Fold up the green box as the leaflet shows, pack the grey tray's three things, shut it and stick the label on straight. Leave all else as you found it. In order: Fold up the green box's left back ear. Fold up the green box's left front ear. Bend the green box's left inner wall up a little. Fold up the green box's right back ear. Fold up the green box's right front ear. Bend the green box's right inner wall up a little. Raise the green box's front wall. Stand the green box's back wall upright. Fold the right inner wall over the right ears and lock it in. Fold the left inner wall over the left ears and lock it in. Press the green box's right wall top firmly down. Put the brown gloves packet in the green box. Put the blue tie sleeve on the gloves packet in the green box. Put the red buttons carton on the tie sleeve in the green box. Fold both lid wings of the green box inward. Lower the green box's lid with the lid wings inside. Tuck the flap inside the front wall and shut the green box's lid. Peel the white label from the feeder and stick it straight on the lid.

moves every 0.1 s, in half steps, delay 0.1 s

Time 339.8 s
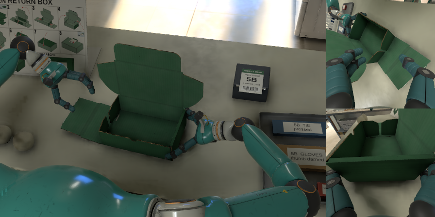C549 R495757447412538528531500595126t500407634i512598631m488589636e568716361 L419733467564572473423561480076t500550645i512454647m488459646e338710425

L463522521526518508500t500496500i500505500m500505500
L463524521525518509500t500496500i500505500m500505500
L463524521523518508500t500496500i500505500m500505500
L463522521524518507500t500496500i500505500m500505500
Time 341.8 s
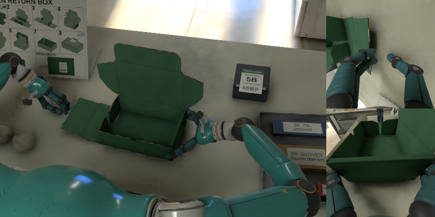C549 R495757447412538528531500595126t500407634i512598631m488589636e568716361 L396760480556581481423559526021t500522645i512481647m488486647e336715421

Lt500497501i500505500m500505500
Rt500505503m500495503 Lt500496501i500505500m500505500
Lt500496501i500505500m500505500
Lt500495500i500505500m500505500
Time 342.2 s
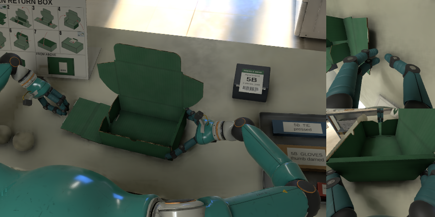C549 R495757447412538528531500595126t500408634i512598631m488589636e568716361 L396761480556581481423559526011t500517646i512487647m488492647e336716421

Lt500494500i500505500
Rt500506504i500498502m500493504 L501498498t500494500i500505500
Lt500495500i500505500
Lt500494500i500504500
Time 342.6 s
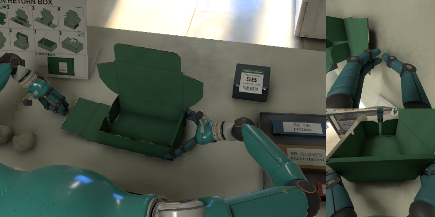C549 R495757447412538528531500595126t500408634i512598631m488589636e568716361 L397760479556581481423559526000t500511646i512492647m488496647e336716421

Rt500508504i500496502m500492504 Lt500498499i500502499m500502499
Lt500494497i500505498m500505498
Rt500509505i500496502m500491505 L505500498t500490495i500508496m500508496
L516502495t500488494i500509496m500509496
